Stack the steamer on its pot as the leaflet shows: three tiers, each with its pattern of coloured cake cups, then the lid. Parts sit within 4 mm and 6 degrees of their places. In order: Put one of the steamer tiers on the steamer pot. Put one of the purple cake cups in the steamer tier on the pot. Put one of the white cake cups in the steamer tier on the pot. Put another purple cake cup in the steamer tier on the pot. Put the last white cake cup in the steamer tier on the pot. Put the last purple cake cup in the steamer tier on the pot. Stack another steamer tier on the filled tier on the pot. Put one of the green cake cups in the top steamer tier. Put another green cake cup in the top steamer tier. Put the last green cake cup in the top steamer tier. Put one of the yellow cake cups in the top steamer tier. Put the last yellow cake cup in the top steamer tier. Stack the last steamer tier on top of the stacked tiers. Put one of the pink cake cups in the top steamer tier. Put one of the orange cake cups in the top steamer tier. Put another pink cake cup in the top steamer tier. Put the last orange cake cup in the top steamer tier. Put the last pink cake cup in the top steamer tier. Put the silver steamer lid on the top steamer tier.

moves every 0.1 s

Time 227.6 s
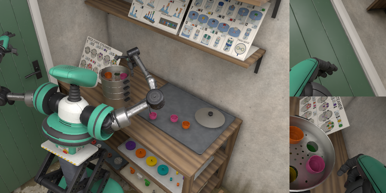C540 R476744614507600502480500598041t515508624i515585625m506544574r490540566l478539560e514729520 L306689600509563577520575437096t515512623i521394624m504394625r487393622l472396602e279756560

R550516477500481498500
R548519476500481498500
R546523476500481498500
R545526476500481498500
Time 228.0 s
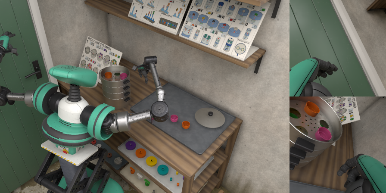C540 R499753603510599506451500587041t515508624i515585625m506544574r490540566l478539560e520739506 L306689600509563577520575437096t515512623i521394624m504394625r487393622l472396602e279756560

R543529475501481498500
R541530475501481498500e503515474
R538533475501481498500e501511476
R537534474501481498500e500512480
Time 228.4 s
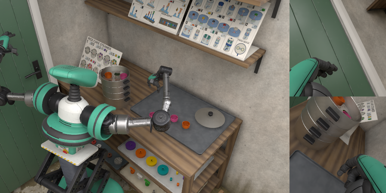C540 R516767593511599511430500571041t515508624i515585625m506544574r490540566l478539560e521746496 L306689600509563577520575437096t515512623i521394624m504394625r487393622l472396602e279756560

R536536474501481498500
R536536474502481499500
R536537473502480499500
R535536473502480499500
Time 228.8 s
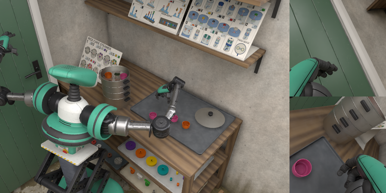C540 R531782582509598517413500549041t515508624i515585625m506544574r490540566l478539560e521751489 L306689600509563577520575437096t515512623i521394624m504394625r487393622l472396602e279756560

R535536473502481499500
R535534473502482499500
R533529474501483499500
R528524478501485499500
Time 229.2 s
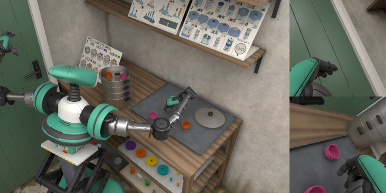C540 R545796571505598522403499525041t515508624i515585625m506544574r490540566l478539560e521755490 L306689600509563577520575437096t515512623i521394624m504394625r487393622l472396602e279756560

R517514487501491499500
hold
hold
R499499501499500500500
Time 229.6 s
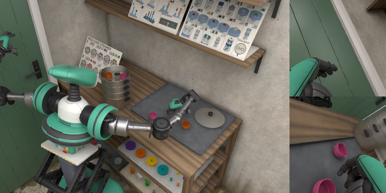C540 R548798569505597523402500520041t515508624i515585625m506544574r490540566l478539560e521755491 L306689600509563577520575437096t515512623i521394624m504394625r487393622l472396602e279756560

hold
R500500500
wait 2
R500499500
R501499499
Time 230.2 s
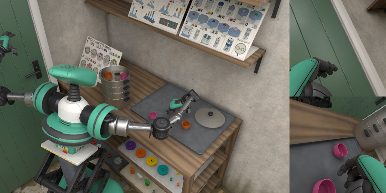C540 R548798569504597522402500520041t515508624i515585625m506544574r490540566l478539560e521755491 L306689600509563577520575437096t515512623i521394624m504394625r487393622l472396602e279756560

hold
hold
hold
R500504502
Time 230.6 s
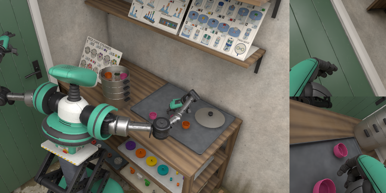C540 R549798569505597522402500520041t515508624i515585625m506544574r490540566l478539560e521755491 L306689600509563577520575437096t515512623i521394624m504394625r487393622l472396602e279756560

R500510503
R500515502
R500516501e501500501
R500514500
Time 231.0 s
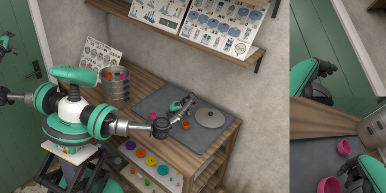C540 R549804570504598522402500520041t515508624i515585625m506544574r490540566l478539560e521756492 L306689600509563577520575437096t515512623i521394624m504394625r487393622l472396602e279756560

R500510499
R500505500
R500502500
hold
Rt500502500i500496500
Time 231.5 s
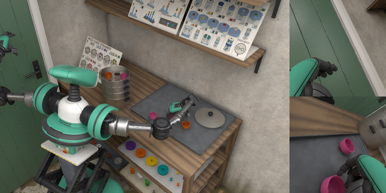C540 R549806570505597522402500520041t515508624i515585625m506544574r490540566l478539560e521757492 L306689600509563577520575437096t515512623i521394624m504394625r487393622l472396602e279756560

Rt500505500i500494500
hold
Rt500504500i500495500
Rt500503500i500495500
